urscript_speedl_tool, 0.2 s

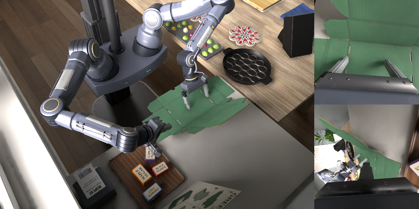R 34 908 528, 64 54 54, -42 84 -34, 0. L 187 1016 738, 29 88 -38, -80 0 -61, 109. Base. Camera 1034, -1 82 58, 100 1 0

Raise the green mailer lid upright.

speedl(in_tool([-0.123, 0.061, 0.029, -0.69, 0.12, 0.07]), a=5) # right
rq_move(255) # right
speedl(in_tool([0.008, 0.000, 0.004, 0.01, -0.63, 0.01]), a=5) # left
rq_move(0) # left
set_base([0.000, 0.000, 0.00])
